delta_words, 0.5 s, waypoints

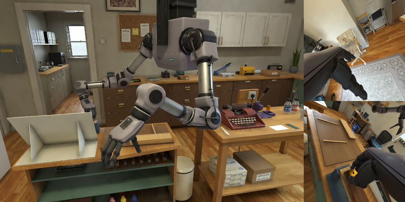R -442 509 1238, 0 100 0, 73 0 -68, 20, tips 15 28 124, 22 62 125, 5 63 125, -11 40 65, -27 37 58. L -99 353 524, 0 100 0, 86 0 50, 96, tips 15 12 123, 26 -105 124, 5 -106 125, -16 -106 122, -40 -102 103. Base. Camera 1478, 0 30 95, 100 1 0

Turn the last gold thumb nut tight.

R left 1 down 1 cw 54 close 16t502523493i499488496m500489496r500500494l500500496 L right 0t500500500 B500500500
